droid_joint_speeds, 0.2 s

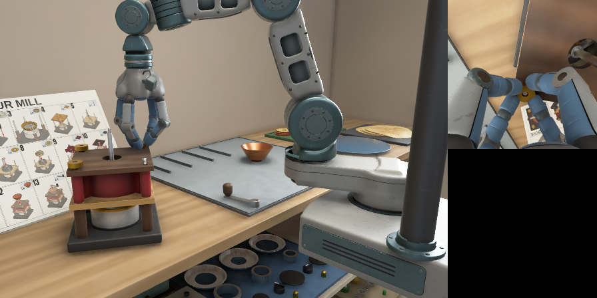R joints -24 -17 11 94 0 75 18, 487 314 183, -1 -1 -100, 91 41 -1, 18, tips 0 -13 153, 20 0 157, 0 24 158, -19 0 156. Torso joints 583. Base. Camera -264 818 397, 68 -69 -26, -71 -70 0

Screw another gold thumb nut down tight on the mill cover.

[-0.17, 0.27, -0.03, 0.06, -0.05, -0.02, 1.36, 0.98, -0.005, 0.001, 0.002, 0.000, 0.000, 0.000, -0.005, 0.000, 0.000, 0.002, -0.005, 0.000, 0.000, 0.000, 0.000, 0.00]
